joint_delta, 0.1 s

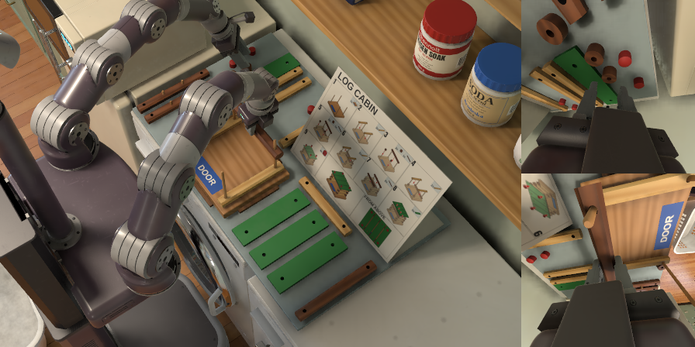R joints -25 46 13 76 14 41 104, 500 58 152, 0 18 -98, -100 0 0, 25. L joints 21 70 9 53 34 39 97, 638 326 72, 34 -25 -91, 60 80 0, 39. Torso joints 807. Base. Camera -53 -846 1694, 27 43 -86, 82 -57 -3

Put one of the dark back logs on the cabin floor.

R499541516483509461488475 L500499500501501500499500 B500500500
